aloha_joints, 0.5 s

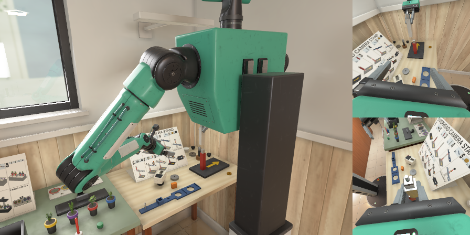R joints 20 28 -4 77 77 -95 94, 585 -307 303, 3 75 -66, 100 -3 0, 28. L joints 14 42 -53 111 66 -27 125, 459 46 304, 33 -82 -46, -93 -20 -31, 110. Torso joints 944. Base. Camera -489 548 766, 82 -50 -26, -52 -85 -3
[0.242, 0.726, -0.920, 1.945, 1.147, -0.473, 2.187, 1.00, 0.343, 0.491, -0.071, 1.351, 1.339, -1.651, 1.646, 0.26, 0.944, 0.000, 0.000, 0.000]

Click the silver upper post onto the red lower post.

[0.241, 0.727, -0.920, 1.946, 1.146, -0.473, 2.188, 1.00, 0.415, 0.481, -0.140, 1.264, 1.346, -1.725, 1.536, 0.00, 0.945, 0.000, 0.000, 0.000]
